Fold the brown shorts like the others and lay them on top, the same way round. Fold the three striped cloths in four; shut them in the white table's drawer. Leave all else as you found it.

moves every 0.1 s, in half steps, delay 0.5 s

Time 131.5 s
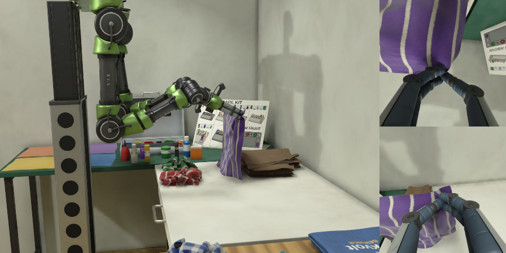C510 R549561672589544512514500401000t500495645i512502646m488506647e423567631 L541561729589544512486500599000t500505645i512496645m488494646e422567739

R504480500 L503480501
L501490502502500495500
L498494501501500497500
L498498501
hold
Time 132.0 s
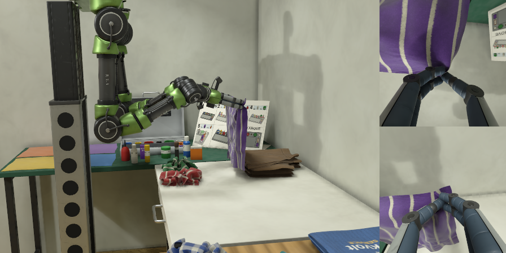C510 R551552672595529513514500401000t500495645i512502646m488506647e422567631 L543552729595529513486500599000t500505645i512496645m488494646e420567739

hold
B500499500
B499494500
B497485500
B494474500
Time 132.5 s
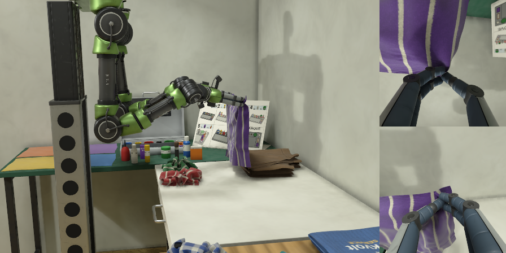C510 R552549672596524514514500401000t500495645i512502646m488506647e422567631 L544549729596525513486500599000t500505645i512496645m488494646e420567739

B492463500
B490454500
B488447500
B487441501
B486437501
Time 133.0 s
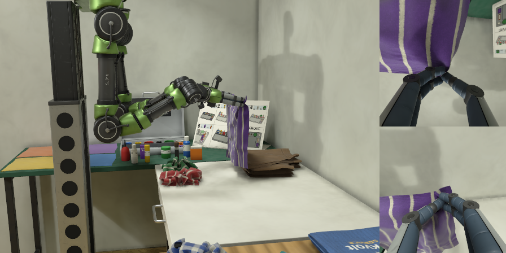C510 R551549670596524514514499401000t500495645i512502646m488506647e421567628 L544550726596525513486500599000t500505645i512496645m488494646e420567737

B486435500
B485434500
B486435500
B486438500
B488442500
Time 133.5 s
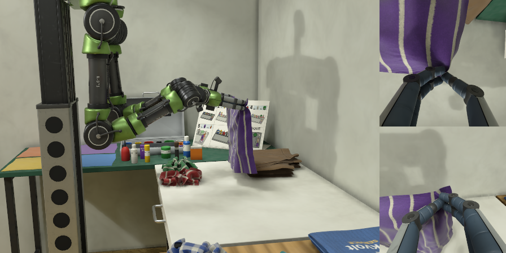C510 R549549641596524514514500401000t500495645i512502646m488506647e419567603 L541549698596525513486500599000t500505645i512496645m488494646e418567711

B489448501
B490456501
B492466500
B495475500
B497486500
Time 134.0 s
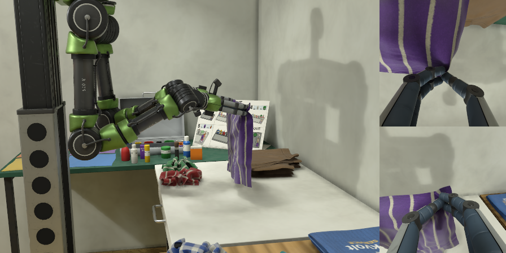C510 R546549606596524514514500401000t500495645i512502646m488506647e416567568 L538549663596525514486500599000t500505645i512496645m488494646e415567676

hold
hold
hold
hold
hold
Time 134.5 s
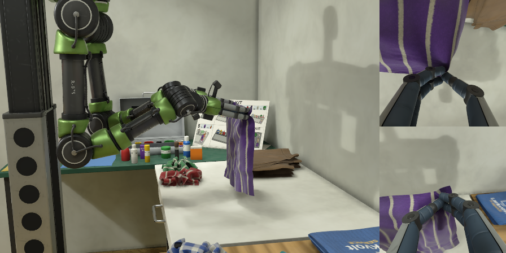C510 R545549586596524514515500401000t500495645i512502646m488506647e415567546 L537549643596525514486500599000t500505645i512496645m488494646e413567654

hold
hold
hold
hold
hold
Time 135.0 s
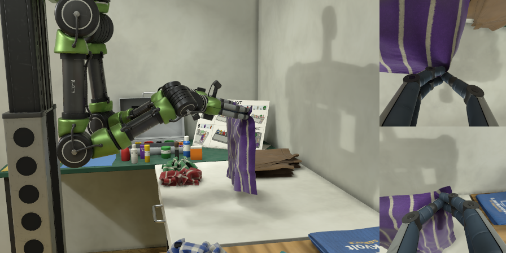C510 R545549587596524514514500401000t500495645i512502646m488506647e415567545 L537549644596525514486500599000t500505645i512496645m488494646e413567653

hold
hold
hold
hold
hold
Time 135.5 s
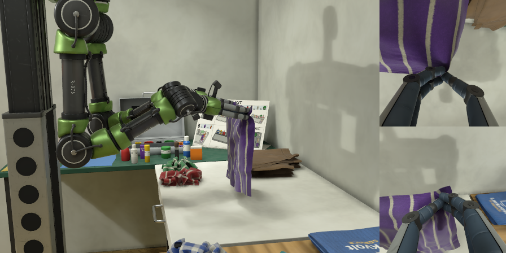C510 R545549586596524514514500401000t500495645i512502646m488506647e415567545 L537549643596525514486500599000t500505645i512496645m488494646e413567653

hold
hold
hold
hold
hold
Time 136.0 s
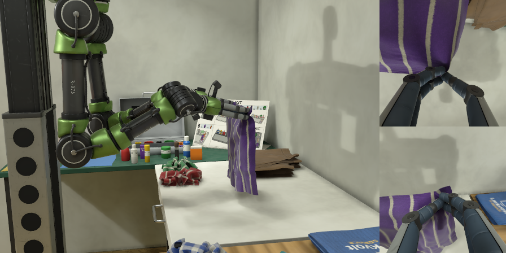C510 R545549586596524514514500401000t500495645i512502646m488506647e415567545 L537549643596525514486500599000t500505645i512496645m488494646e413567653

hold
hold
hold
hold
hold
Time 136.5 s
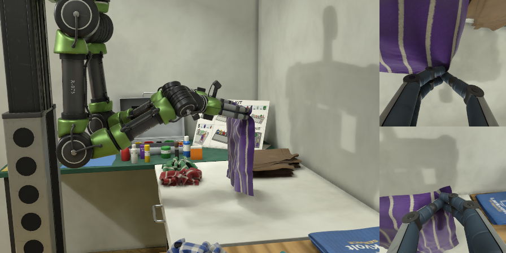C510 R545549586596524514514500401000t500495645i512502646m488506647e415567545 L537549643596525514486500599000t500505645i512496645m488494646e413567653

hold
hold
hold
hold
hold
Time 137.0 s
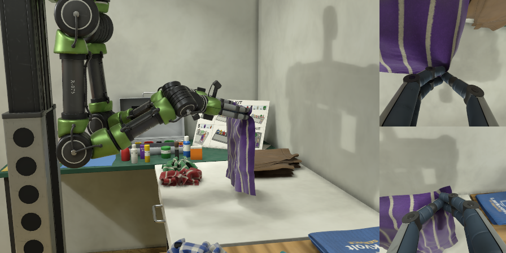C510 R545549587596524514514500401000t500495645i512502646m488506647e415567545 L537549643596525514486500599000t500505645i512496645m488494646e413567653

hold
hold
hold
hold
hold
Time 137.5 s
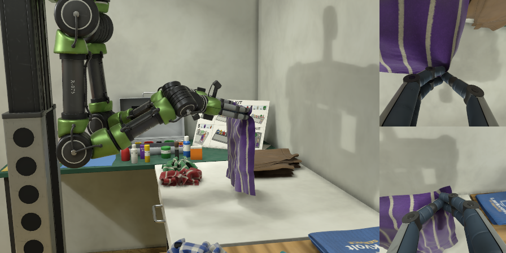C510 R545549586596524514514500401000t500495645i512502646m488506647e415567545 L537549643596525514486500599000t500505645i512496645m488494646e413567653

hold
hold
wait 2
R510498502 L508500503
R521500503 L522500504
R538504505 L539504507
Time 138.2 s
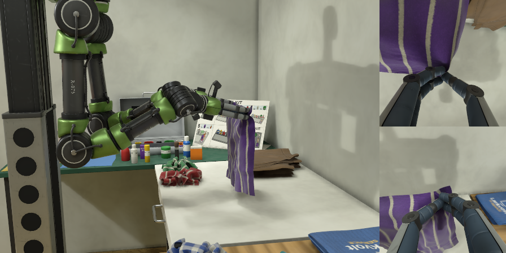C510 R545549586596524514514500401000t500495645i512502646m488506647e415567545 L537549643596525514486500599000t500505645i512496645m488494646e413567653

R550510506 L549510509
R553520507 L554518509
R548528507 L548528507
R531540504 L531540504
R514550502 L513550503
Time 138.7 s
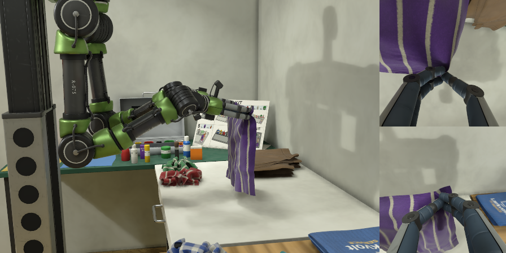C510 R547549587596524514514500401000t500495645i512502646m488506647e416567545 L539549644596525514486500599000t500505645i512496645m488494646e414567653

R497556499 L496556502
R486558498501502502500 L487556500
R471552496 L472552498
R460544496500500504500 L460546496499500503500
R450538494 L450538494500500504500
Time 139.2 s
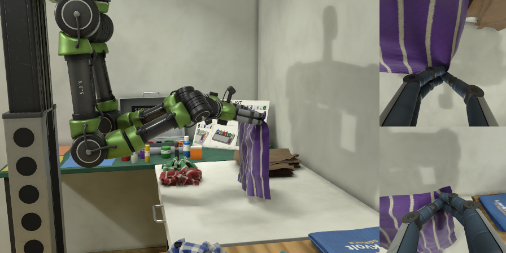C510 R557555588596524514515500401000t500495645i512502646m488506647e424567547 L549555645596525514486500599000t500505645i512496645m488494646e421566650

R445534494500500504500 L445532494500500504500
R445532492500500504500 L445532494500500504500
R447532493498500505500 L445534494500500504500
R447534493 L448534495500500504500
R447534493498500505500 L448534495498500505500
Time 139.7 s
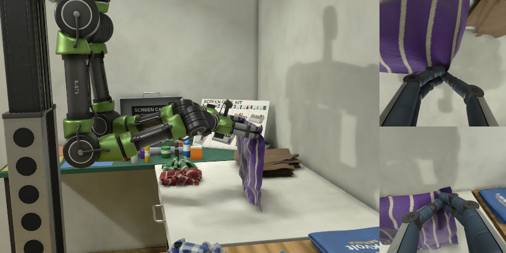C510 R552566588596526514514500401000t500495645i512502646m488506647e419567546 L545566644596525514486500599000t500505645i512496645m488494646e416567652

R446534491 L447534493498500505500
R446532491500500504500 L445534494498500505500
R445534492500500504500 L445532492500500504500
R445532494500500504500 L445532494500500504500
R445532494498500505500 L445530494500500504500
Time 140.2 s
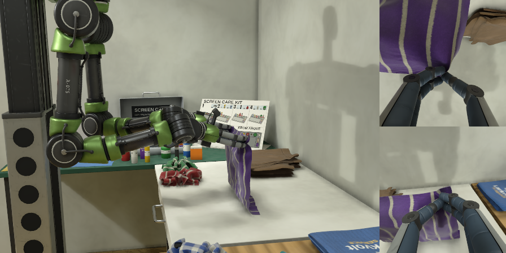C510 R543573586595529514514500401000t500495645i512502646m488506647e408566543 L535573643595528514486500599000t500505645i512496645m488494646e407567656

R445530494498500505500 L445532494500500504500
R445530492 L444532495500500504500
R445530492500500504500 L444532495500500504500
R443530493500500504500 L444530495499500507500
R445530492498500505500 L445530492
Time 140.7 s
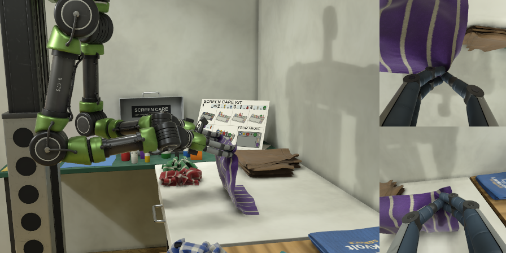C510 R531581585594532514514500401000t500495645i512502646m488506647e398564541 L523581641594532513486500599000t500505645i512496645m488494646e400567660

R445530492498502505500 L445530492498500505500
R444530490498502505500 L445530492500500504500
R443530493500500504500 L445530492500500504500
R445528492500500504500 L445528494501500506500
R452526493500500504500 L451524496
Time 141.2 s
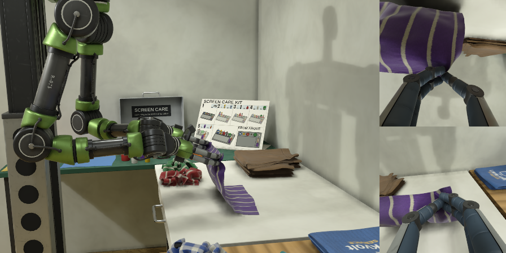C510 R519587583592536514514500401000t500495645i512502646m488506647e388560538 L511587640592536513486500599000t500505645i512496645m488494646e394566666

R462520495500500504500 L462518496500500504500
R476512496 L477512498499500503500
L488506499
hold
hold
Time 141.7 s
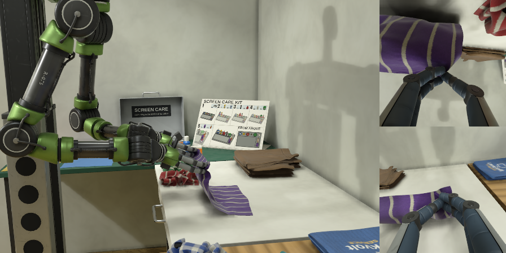C510 R508594581591539513514500401000t500495645i512502646m488506647e379556534 L500594638591539513486499599000t500505645i512496645m488494646e390564672

hold
hold
R504500498500500504500 L505500502500500504500
R510500497500502509500 L513500504498500510500
R518500496502502517500 L526502507499502516500
R523502493502504521500 L531502509499502521500
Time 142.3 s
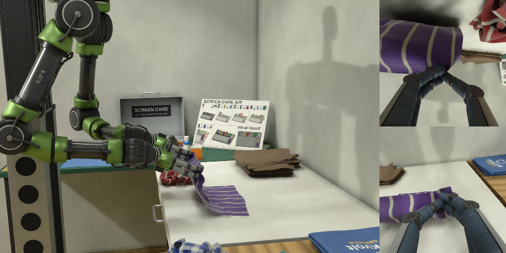C510 R504596581590541513514500401000t500495645i512502646m488506647e375553533 L496596638591540513486500599000t500505645i512496645m488494646e389563675

R527506491502504526500 L536506509499502525500
R530508492500504527500 L538508510497500526500
R532512493500504527500 L538512510497500526500
R532514493500504527500 L538514510497500526500
R534520496500504527500t500521485i500483489m500481488 L539520507497502526500
R535524498500502527500 L541524506497502526500
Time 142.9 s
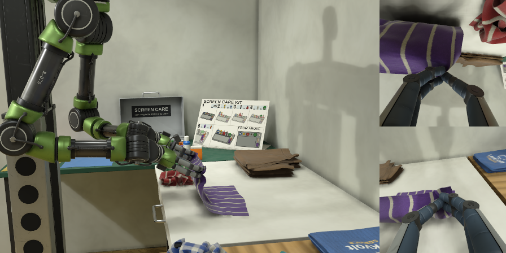C510 R506596580587547513513502401000t500495645i512502646m488506647e378555535 L499596638587547512487499599000t500505645i512496645m488494646e390564672

R536530500499502525500 L539530507499502525500
R536532500499502525500t500508496i500496498m500492496 L538532505499500525500
R536536500499504525500 L537534506498500523500
R536534500499504525500t500507496i500497498m500493496 L536534504498500523500
R536534500499504525500t500502499i500501500m500496498 L535534507496502524500
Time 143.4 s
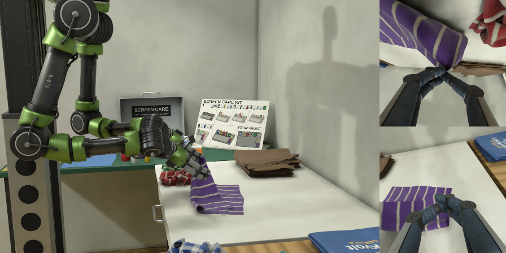C510 R512599579577563511510505401000t500504640i512494642m488499644e387560540 L507599640577563510487499599000t500505645i512496645m488494646e394566664

R534534501499502525500t500499500i500502501m500498499 L534534505497502526500
R534534501499502525500i500503502m500499500 L537534506497502526500
R532532502497502526500t500497501i500505502m500501500 L537532506497500526500
R532530502497504526500t500493503i500508504m500504502 L537532506497500526500
R530530503497504526500 L534530505497500526500
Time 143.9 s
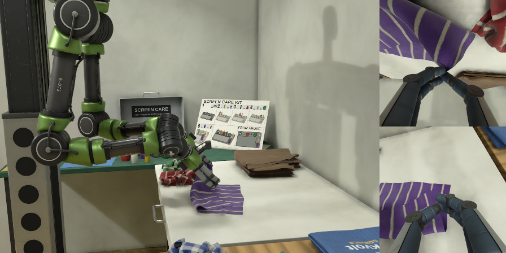C510 R520607579564576509507506400000t500503641i512495643m488500644e400564543 L515607641565576509488498599000t500505645i512496644m488494646e404567658

R531530504497504526500t500494502m500503501 L534530505497502526500
R531530504497502526500t500493502i500507503m500503501 L534530505497502526500
R530530503497502526500i500508503 L534530505497502526500
R530530503497502526500 L534530505497500526500
R530530503497504526500m500504501 L534528505496500524500
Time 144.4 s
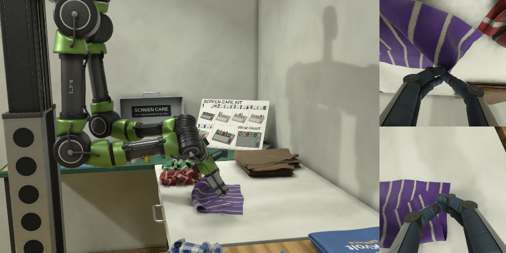C510 R527614579550587507504505400000t500502641i512497643m488502645e415567545 L523614643549587507489498599000t500505645i512496644m488494647e416567652

R529528504497504526500t500493502i500509504 L532528506496500524500
R524524504498502523500 L527524504497502521500
R519518502500502518500t500492502i500510504m500505502 L520520504497502517500
R510512502 L513512503499500512500
L505504502498500505500
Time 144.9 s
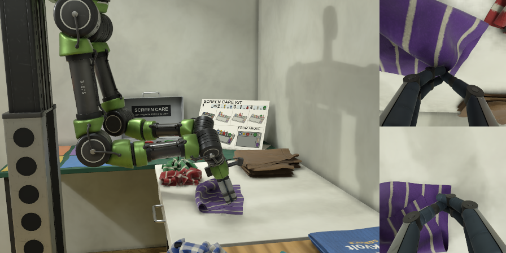C510 R533621580532595504501504400000t500501641i512497643m488502646e430567547 L530621644532595505491498600000t500505645i512497644m488494647e431564649

R498500501
Ri500511505
R498498501498500501500m500506502
hold
hold
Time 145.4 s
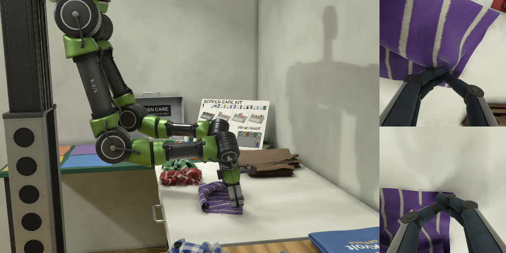C510 R538627580518598503498503400000t500500640i512496643m488502645e442565549 L535627644518598503491499600000t500505645i512497644m488494647e443560647

hold
R497488499t500491503i500514505m500504501
R496478500t500480504i500524506m500513502
R495464498t500469504i500533506m500522501
R491456500t500466504i500538506m500522500
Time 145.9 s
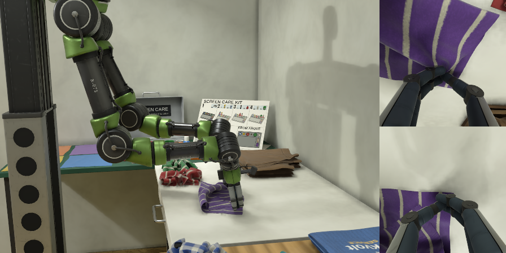C510 R538627580517599502498502400000t500500640i512496643m488505646e443565549 L535627645517598502491499600000t500505645i512497644m488494647e444559647

R488448499t500480501m500515499
R487446500501500502500t500492500i500510499m500507499
R483448502t500499501m500502499
R477450503502502504500t500501501i500499499m500500499
R471454505500502504500t500502501m500499500
